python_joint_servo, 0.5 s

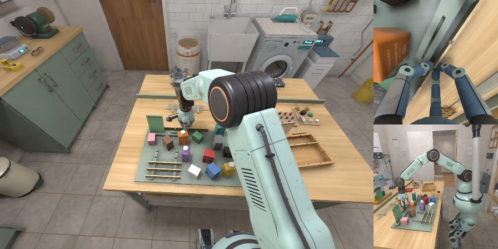R joints -24 46 77 -4 50 26, 539 243 37, 0 0 -100, 100 1 0, 5, tips 0 -14 147, 6 4 148, -8 5 147. Torso joints 288. Base. Camera 47 214 683, 62 3 -78, 5 -100 0
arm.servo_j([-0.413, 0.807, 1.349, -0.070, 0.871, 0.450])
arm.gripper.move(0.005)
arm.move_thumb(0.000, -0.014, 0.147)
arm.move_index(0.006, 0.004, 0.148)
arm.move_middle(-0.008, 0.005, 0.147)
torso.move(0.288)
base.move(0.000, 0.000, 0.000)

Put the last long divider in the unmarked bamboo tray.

arm.move_thumb(0.000, 0.005, 0.138)
arm.move_index(-0.012, -0.007, 0.133)
arm.move_middle(0.012, -0.007, 0.133)
